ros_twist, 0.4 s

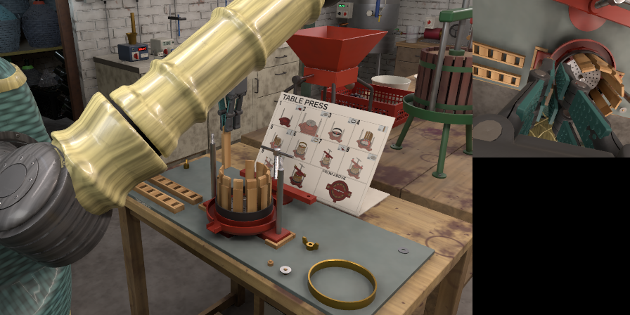R 752 -45 264, 1 1 -100, -20 -98 -1, 6. Base. Camera -211 -692 652, 77 50 -39, 55 -84 0

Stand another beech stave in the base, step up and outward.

twist: {linear: {x: -0.089, y: -0.076, z: -0.037}, angular: {x: 0.00, y: 0.00, z: 0.00}}
gripper: {position: 0.000}
cmd_vel: {linear: {x: 0.000, y: 0.000}, angular: {z: 0.000}}
